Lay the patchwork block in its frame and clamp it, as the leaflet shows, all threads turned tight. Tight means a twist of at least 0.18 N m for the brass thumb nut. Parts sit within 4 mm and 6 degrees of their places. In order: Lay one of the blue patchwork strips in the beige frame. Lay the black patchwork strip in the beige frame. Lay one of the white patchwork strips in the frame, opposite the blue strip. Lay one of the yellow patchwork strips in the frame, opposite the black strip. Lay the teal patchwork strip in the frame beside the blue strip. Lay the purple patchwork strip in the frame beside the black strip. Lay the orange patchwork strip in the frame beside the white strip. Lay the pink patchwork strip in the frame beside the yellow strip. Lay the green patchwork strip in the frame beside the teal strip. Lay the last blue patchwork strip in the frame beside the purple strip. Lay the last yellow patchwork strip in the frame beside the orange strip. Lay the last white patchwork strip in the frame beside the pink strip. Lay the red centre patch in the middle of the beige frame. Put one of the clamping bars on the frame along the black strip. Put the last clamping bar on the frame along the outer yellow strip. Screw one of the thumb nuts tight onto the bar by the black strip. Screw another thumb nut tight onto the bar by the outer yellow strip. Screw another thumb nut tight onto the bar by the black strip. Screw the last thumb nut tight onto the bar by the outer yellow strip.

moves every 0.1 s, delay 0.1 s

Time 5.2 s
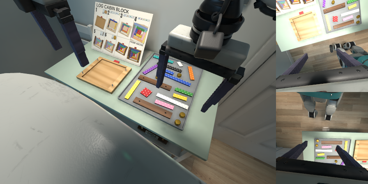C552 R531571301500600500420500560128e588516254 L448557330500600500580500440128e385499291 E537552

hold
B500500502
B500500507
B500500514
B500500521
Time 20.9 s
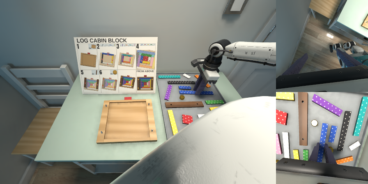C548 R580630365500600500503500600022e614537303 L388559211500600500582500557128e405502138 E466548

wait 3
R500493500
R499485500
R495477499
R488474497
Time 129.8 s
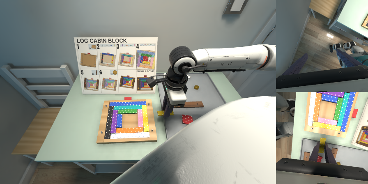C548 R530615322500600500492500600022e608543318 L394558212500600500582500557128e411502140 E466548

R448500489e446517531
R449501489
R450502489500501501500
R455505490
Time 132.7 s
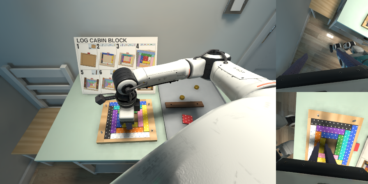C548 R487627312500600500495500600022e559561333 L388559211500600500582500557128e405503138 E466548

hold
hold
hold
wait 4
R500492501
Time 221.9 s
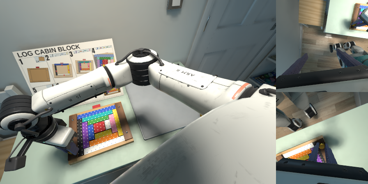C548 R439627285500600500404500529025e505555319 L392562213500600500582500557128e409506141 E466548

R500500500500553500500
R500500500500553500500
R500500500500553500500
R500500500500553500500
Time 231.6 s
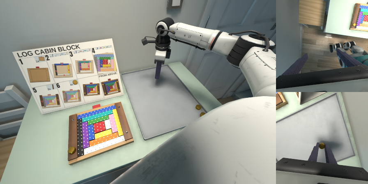C548 R528619383500600500519500598024e584550332 L392562213500600500582500557128e409506141 E466548

R472500475499482500500
R472500475500482500500
R472500474500482500500
R472500474499482500500
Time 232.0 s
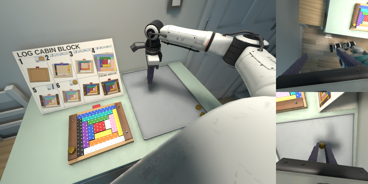C548 R516618372500600500492500600024e580551333 L392561213500600500582500557128e409505141 E466548

R472500475499482500500
R472500475500482500500
R472500474500482501500
R472500474499482501500
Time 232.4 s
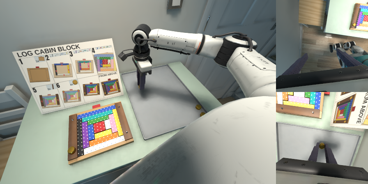C548 R504618361500600500465500593024e574552335 L392562213500600500582500557128e409505141 E466548

R472500475499482500500
R471500475500481500500
R472502475500482500500
R474505476500483500500
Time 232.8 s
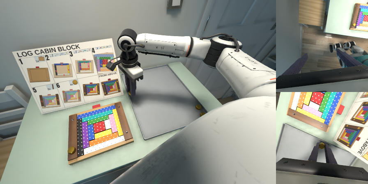C548 R491618350500600500440500580024e565554336 L392562213500600500582500557128e409505141 E466548

R476508478500484500500
R483511485500490501500
R492513493
R497509497
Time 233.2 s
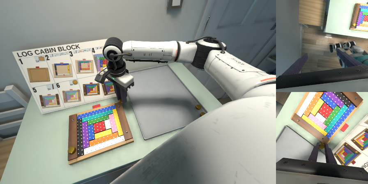C548 R482622341500600500424500565024e557556337 L392562213500600500582500557128e409505141 E466548

R499504499500500500500
hold
hold
hold
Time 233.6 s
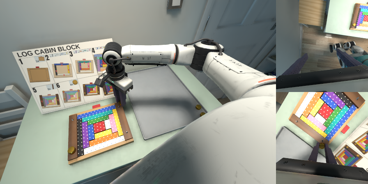C548 R481624340500600500424500564024e556557336 L392562213500600500582500557128e409505141 E466548

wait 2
R496500495
R493501491
R493501491
R495500495
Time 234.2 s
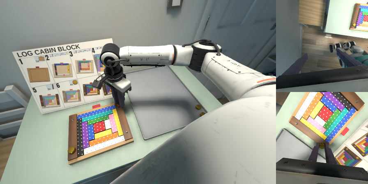C548 R479625337500600500424500564024e555557336 L392562213500600500582500557128e409506141 E466548

R497500498
hold
R500501500
R500503500
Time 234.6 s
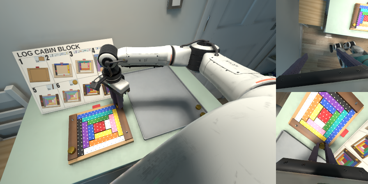C548 R478625337500600500424500565024e553558336 L392562213500600500582500557128e409506141 E466548

R500504500
R500503500
hold
hold
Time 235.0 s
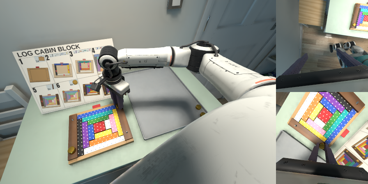C548 R478626337500600500424500565024e553558336 L392562213500600500582500557128e409506141 E466548

R500501500500523500500
R500501500500546500500
R500501500500554500500
R500501500500554500500e500503499
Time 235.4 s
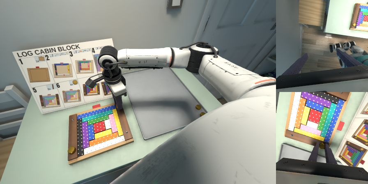C548 R478626337500600500458500591024e553559336 L392562213500600500582500557128e409506141 E466548

R500501500500554500500
R500501500500555500500
R500501500500555500500
R500501500500555500500
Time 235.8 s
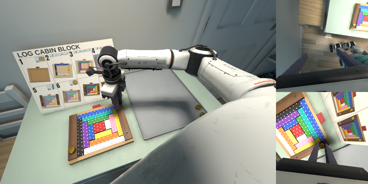C548 R478626337500600500538500592024e553561335 L392562213500600500582500557128e409506141 E466548

R500501499500555500500
R500501499500554500500
R500501499500554500500
R500501499500555500500
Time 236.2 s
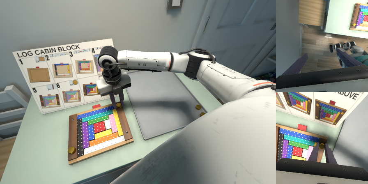C548 R478626337500600500594500535024e553564334 L392562213500600500582500557128e409506141 E466548

R500501499500555500500
R500501499500554500500
R500501499500554500500
R499501499500555500500
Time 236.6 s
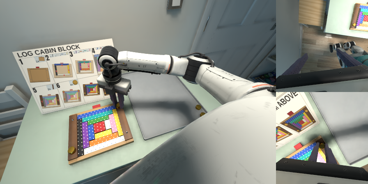C548 R478626337500600500589500455024e552568333 L392562213500600500582500557128e409506141 E466548

R499501499500555500500
R499501499500551500510
R499501499500532500500
hold
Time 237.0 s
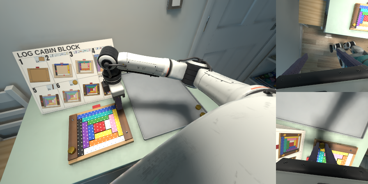C548 R478626337501600500533500406026e552571332 L392562213500600500582500557128e409506141 E466548

hold
hold
hold
R500499501500477501500
R500500501500454500500
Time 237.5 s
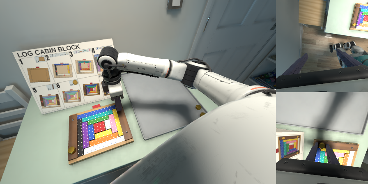C548 R478627336500600500534500406034e551572331 L392562213500600500582500557128e409506141 E466548

R500500500500446500500
R500500499500446500500
R500499500500446500500
R501500500500446500500
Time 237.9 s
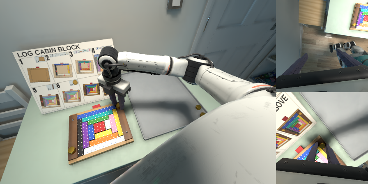C548 R478627336500600500591500459034e552568333 L392562213500600500582500557128e409506141 E466548

R500500501500446500500
R500500500500445500500
R500500500500445500500
R500500500500446500500
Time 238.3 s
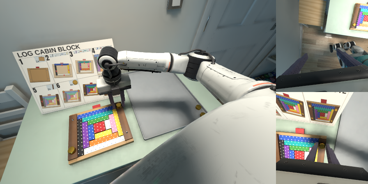C548 R478626337500600500592500539034e552565334 L392562213500600500582500557128e409506141 E466548

R500500500500446500500
R500500500500446500500
R500500500500446500500
R500500500499445500500
